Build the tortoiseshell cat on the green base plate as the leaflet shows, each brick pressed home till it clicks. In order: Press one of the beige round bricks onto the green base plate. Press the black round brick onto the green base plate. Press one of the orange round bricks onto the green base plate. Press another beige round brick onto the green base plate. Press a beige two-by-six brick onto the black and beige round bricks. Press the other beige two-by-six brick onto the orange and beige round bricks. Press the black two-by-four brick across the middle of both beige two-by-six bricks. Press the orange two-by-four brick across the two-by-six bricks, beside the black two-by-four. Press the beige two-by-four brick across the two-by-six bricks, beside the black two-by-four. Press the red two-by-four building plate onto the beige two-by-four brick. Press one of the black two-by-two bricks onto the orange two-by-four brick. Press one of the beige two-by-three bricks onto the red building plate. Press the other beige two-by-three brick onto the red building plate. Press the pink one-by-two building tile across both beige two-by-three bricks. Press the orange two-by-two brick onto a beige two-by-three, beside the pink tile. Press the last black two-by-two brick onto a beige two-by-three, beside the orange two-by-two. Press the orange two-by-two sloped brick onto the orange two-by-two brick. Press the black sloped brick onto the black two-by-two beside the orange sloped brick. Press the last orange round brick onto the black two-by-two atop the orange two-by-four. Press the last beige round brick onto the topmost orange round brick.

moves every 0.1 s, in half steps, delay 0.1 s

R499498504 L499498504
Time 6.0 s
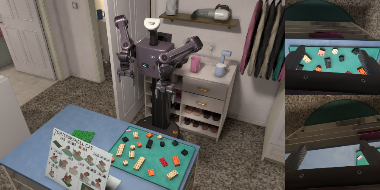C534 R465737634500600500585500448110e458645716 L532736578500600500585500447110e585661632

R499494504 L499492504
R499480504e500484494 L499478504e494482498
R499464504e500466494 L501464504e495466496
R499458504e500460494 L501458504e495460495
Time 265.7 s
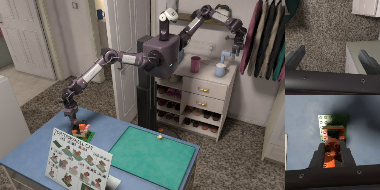C534 R377767565501600500521500598029e444665595 L675711671500600499559501581110e626637723

R499530498
R501516498
hold
hold
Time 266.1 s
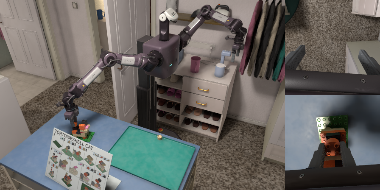C534 R377771565500600500522500598029e443667594 L675711671500600500559501581110e626637723

hold
R499504498500502500500
hold
R499506498
R499510498499500502500
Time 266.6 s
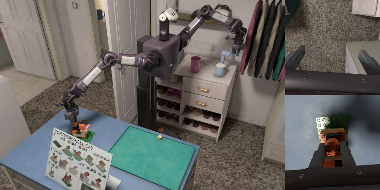C534 R377771565500600500523500597029e443668595 L675711671500600499559501581110e626637723

R498514499
R498514499
R499512498
R499510496
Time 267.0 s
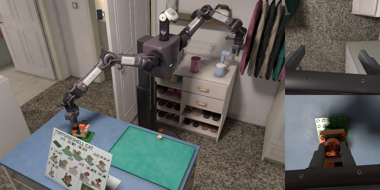C534 R376773565499600499523501597029e443668595 L675711671500600499559501581110e626637723

R499508496
hold
hold
R501510498
R501516498
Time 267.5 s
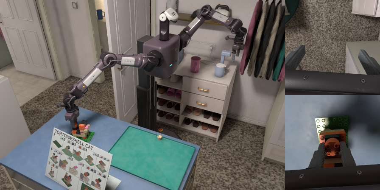C534 R376774565499600499522501597029e443669595 L675711671500600499559501581110e626637723

R501518498
R501522496
R501520496
R501522496
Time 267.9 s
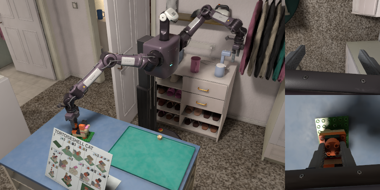C534 R376775565499600499523501597029e442670595 L675711671500600499559501581110e626637723

hold
hold
R501514496
R501506496
